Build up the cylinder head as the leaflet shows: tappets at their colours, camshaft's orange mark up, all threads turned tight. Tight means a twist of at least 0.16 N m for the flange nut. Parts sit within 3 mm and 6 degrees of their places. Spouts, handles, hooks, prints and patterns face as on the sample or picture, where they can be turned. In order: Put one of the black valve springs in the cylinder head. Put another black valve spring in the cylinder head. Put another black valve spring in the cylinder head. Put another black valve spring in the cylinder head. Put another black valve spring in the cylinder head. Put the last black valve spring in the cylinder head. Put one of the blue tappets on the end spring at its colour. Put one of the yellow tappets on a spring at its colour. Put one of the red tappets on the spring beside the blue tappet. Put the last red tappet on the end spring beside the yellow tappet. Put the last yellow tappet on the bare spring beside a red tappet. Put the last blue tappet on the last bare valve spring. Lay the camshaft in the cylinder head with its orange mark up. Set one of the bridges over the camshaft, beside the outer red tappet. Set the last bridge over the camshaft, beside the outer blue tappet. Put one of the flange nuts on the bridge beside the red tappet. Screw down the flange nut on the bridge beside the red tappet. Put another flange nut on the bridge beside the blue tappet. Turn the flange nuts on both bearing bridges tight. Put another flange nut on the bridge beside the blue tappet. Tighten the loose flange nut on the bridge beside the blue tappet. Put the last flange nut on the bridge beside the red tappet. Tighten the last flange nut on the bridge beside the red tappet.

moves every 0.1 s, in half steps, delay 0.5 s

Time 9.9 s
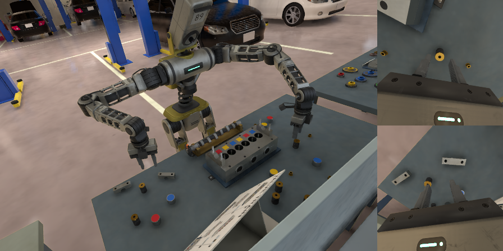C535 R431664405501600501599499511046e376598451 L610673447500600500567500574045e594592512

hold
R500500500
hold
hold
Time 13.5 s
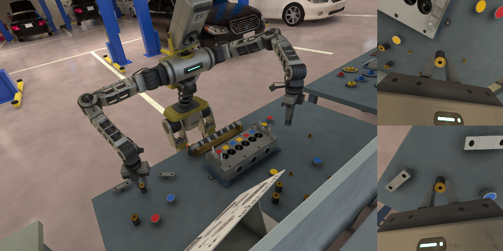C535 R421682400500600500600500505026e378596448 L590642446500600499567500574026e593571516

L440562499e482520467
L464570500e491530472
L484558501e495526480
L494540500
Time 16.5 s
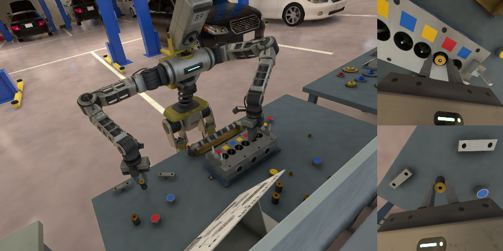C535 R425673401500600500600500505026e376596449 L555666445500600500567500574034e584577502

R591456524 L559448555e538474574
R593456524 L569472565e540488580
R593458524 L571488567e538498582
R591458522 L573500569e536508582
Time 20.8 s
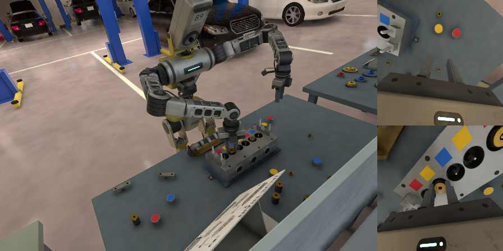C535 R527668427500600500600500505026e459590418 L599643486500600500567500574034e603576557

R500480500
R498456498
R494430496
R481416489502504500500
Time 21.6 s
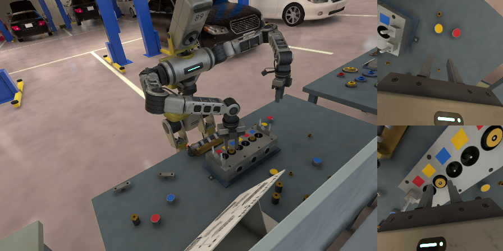C535 R526659426500600499600500505035e457585418 L599643486500600500567500574034e603576557

R409516444500520500500
R409526444500520502500
R409530446500520502500
R411530446500518500500
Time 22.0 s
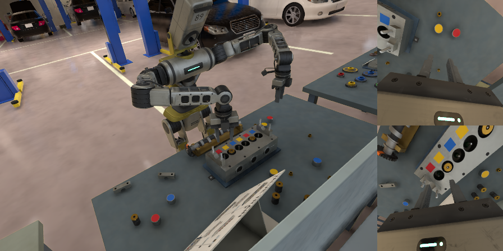C535 R514645419501600500600499496046e443579417 L599643486500600500567500574034e603576557

R409530444500518500500
R409528444500520500500e439512519
R411528446500520500500
R411528446500518500500
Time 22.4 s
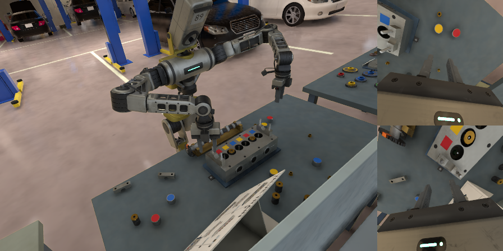C535 R495650407500600500598499481046e424582418 L599643486500600500567500574034e603576557

R409530444500520502500
R411528444500520502500
R411528446500518500500
R411528446498518500500
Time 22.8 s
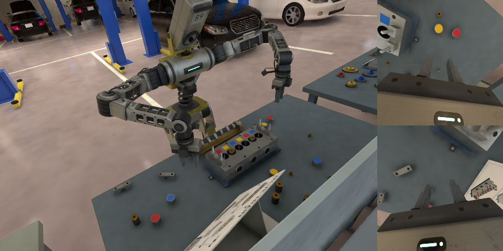C535 R475656395501600500594499467046e409585422 L599643486500600500567500574034e603576557

R409528444498520500500
R411528444500520500500
R411528446500520502500e498508502
R415528448500518502500e504504500
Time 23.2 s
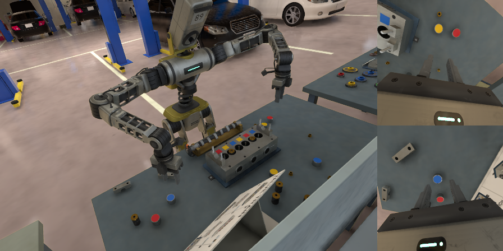C535 R455662383501600500589500454046e400590426 L599643486500600500567500574034e603576557

R424524452498516500500e510508494
R440520463498512500500
R461512476500508500500
R479506487500504500500
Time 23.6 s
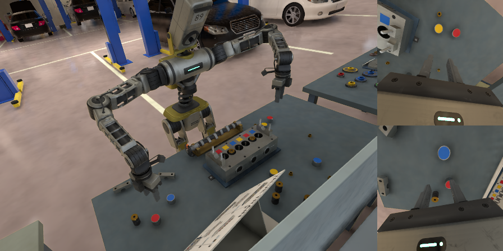C535 R436669371500600500581500441046e398592428 L599643486500600500567500574034e603576557

hold
hold
hold
hold
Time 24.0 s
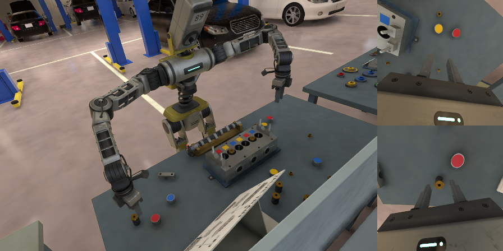C535 R422673362501600500575500434046e400594427 L599643486500600500567500574034e603576557

hold
R498510500500502500500
R498520500500502502500
R498530500
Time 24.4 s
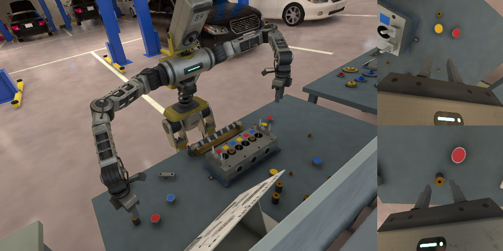C535 R421673362501600500575499433046e400594426 L599643486500600500567500574034e603576557

R500532500
R500530500
R500524500
hold
R500504500
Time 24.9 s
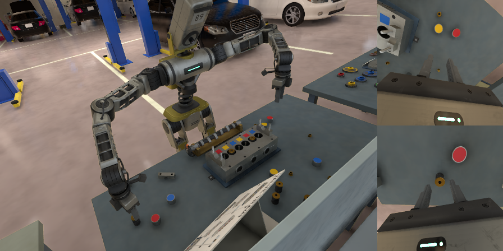C535 R421676362500600500574500433046e401596426 L599643486500600500567500574034e603576557

hold
R500500500500500500460
R500500500500500500460
R500500500500500500460
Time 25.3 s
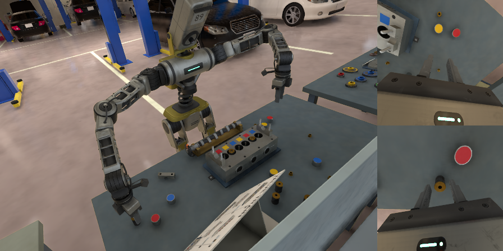C535 R421682362500600500574500433046e403598425 L599643486500600500567500574034e603576557

R500500500500500500490
R500500500500500500490
R500500500500500500490
hold
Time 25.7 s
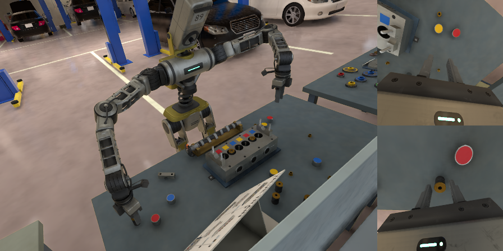C535 R421682362500600500574500433026e403598425 L599643486500600500567500574034e603576557

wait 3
R502486500
R504470502
R517452511 L500500500
R535440522
R558442533
R576450544
R584456550e496480504
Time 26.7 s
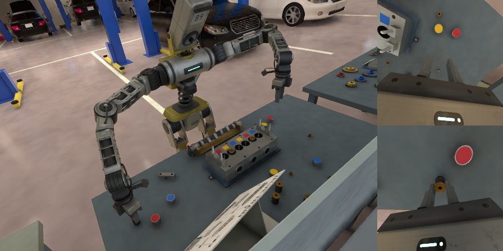C535 R421680362500600500574500433026e401597426 L599643486500600500567500574034e603576557

R584458550e504482498
R584458550e512480493
R584458550
R584458550
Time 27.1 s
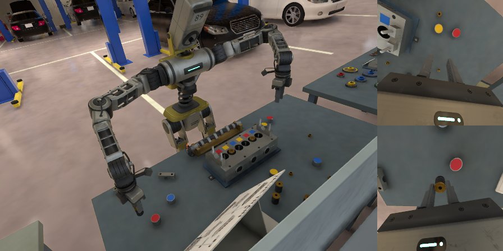C535 R431669368500600499574500433026e397592428 L599643486500600500567500574034e603576557

R584458550
R584458550
R584458550
R584458550
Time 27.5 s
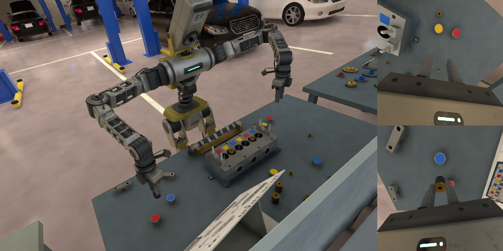C535 R449659379500600499574500433026e399588427 L599643486500600500567500574034e603576557

R584458550e553470481
R584458550
R584456548
R584458550
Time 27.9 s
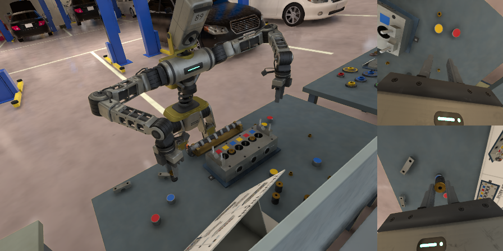C535 R468650390500600499574500433026e406584424 L599643486500600500567500574034e603576557

R582460550
R584462550
R586472550e578472498
R578498546
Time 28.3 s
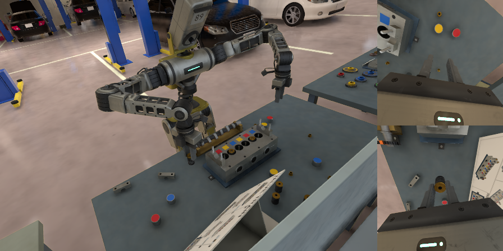C535 R486641401500600500574500433026e419578420 L599643486500600500567500574034e603576557

R568528539
R547560528
R527578515
R510584506
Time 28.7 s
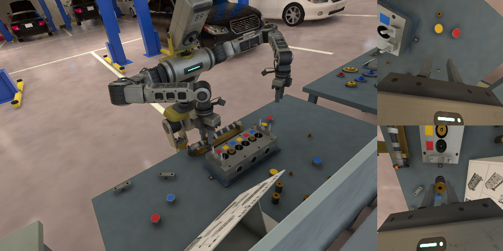C535 R504632412500600500574500433026e435572419 L599643486500600500567500574034e603576557

R502580502
R500562500
R498538500e508510500
R498516500e500502500
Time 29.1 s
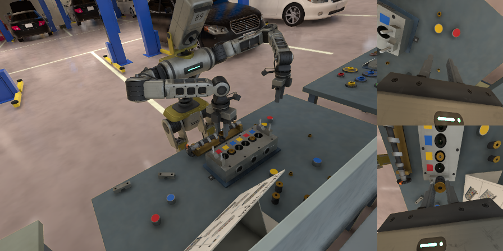C535 R517640420499600500574500433026e447576418 L599643486500600500567500574034e603576557

R500504500
hold
hold
hold
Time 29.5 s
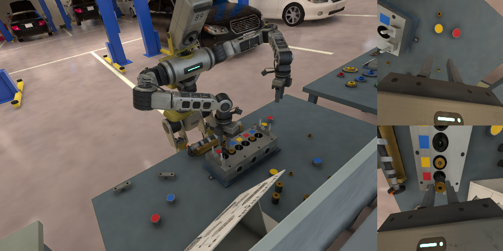C535 R518656420500600500574500433026e449582417 L599643486500600500567500574034e603576557

R498506502
R498516502
R498524502
R498530502
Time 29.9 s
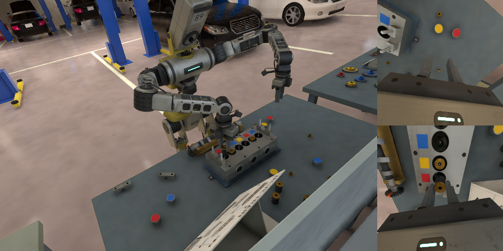C535 R518657420500600500574500433026e449583417 L599643486500600500567500574034e603576557

R500534500
R500532500
R500526500
R500520500
R500510500
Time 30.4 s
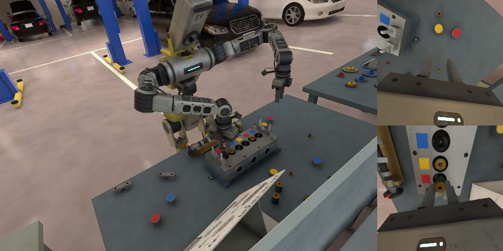C535 R518661421500600500574500433026e449585417 L599643486500600500567500574034e603576557

hold
hold
R500500500500500500510
R500500500500500500509
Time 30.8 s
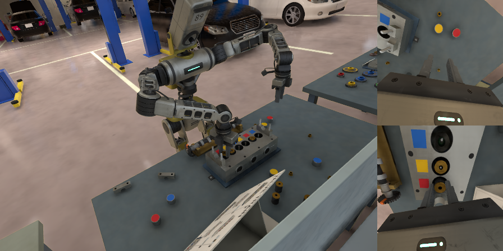C535 R518667421500600500574500433026e450588416 L599643486500600500567500574034e603576557

hold
hold
R500498500
R500490500
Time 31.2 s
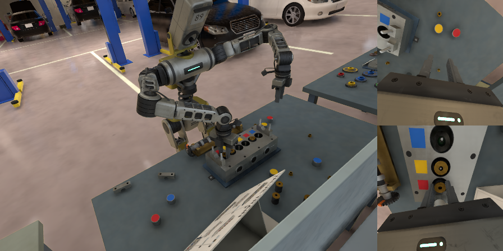C535 R518668421500600500574500433035e450588416 L599643486500600500567500574034e603576557

R500478500
R500458500
R500438500
R500422500e488458505
R500414500e488454507
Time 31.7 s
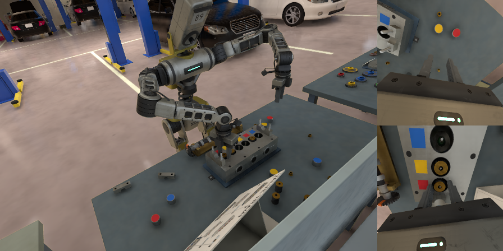C535 R518667421500600500574500433035e450588416 L599643486500600500567500574034e603576557

R500420500e490460506
R500432500
R500452498
R500470500
